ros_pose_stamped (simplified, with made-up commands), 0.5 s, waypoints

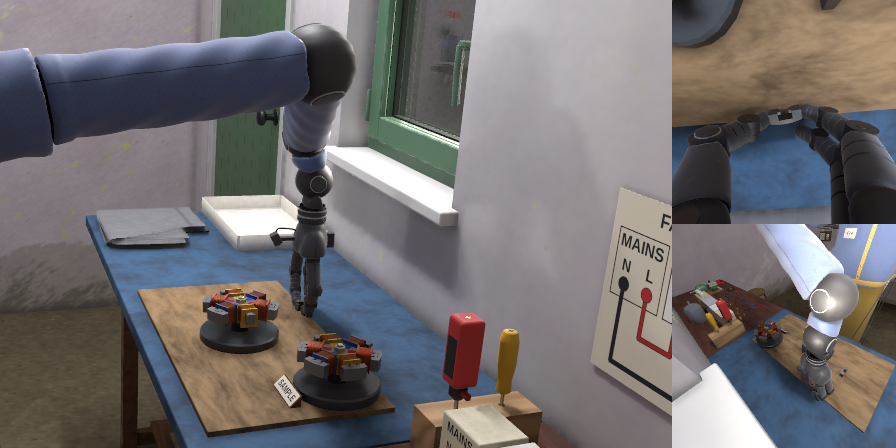R 789 189 36, 1 0 -100, 17 99 0, 35, tips 0 -30 177, 15 30 179, -15 26 178. Base. Camera 142 -1367 690, 40 88 -27, 92 -39 8
pose: {position: {x: 0.7894, y: 0.1889, z: 0.0358}, orientation: {x: 0.084, y: 0.996, z: 0.000, w: 0.003}}
gripper: {position: 0.0351}
thumb: {thumb_x: 0.0000, thumb_y: -0.0296, thumb_z: 0.1767}
index: {index_x: 0.0152, index_y: 0.0303, index_z: 0.1785}
middle: {middle_x: -0.0152, middle_y: 0.0256, middle_z: 0.1778}
base: {forward: 0.0000, left: 0.0000, turn_left: 0.000}

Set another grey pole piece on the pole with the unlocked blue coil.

pose: {position: {x: 0.7645, y: 0.1743, z: 0.0684}, orientation: {x: 0.051, y: 0.999, z: 0.002, w: 0.002}}
gripper: {position: 0.0083}
thumb: {thumb_x: 0.0000, thumb_y: -0.0082, thumb_z: 0.1682}
index: {index_x: 0.0152, index_y: 0.0079, index_z: 0.1706}
middle: {middle_x: -0.0152, middle_y: 0.0101, middle_z: 0.1728}
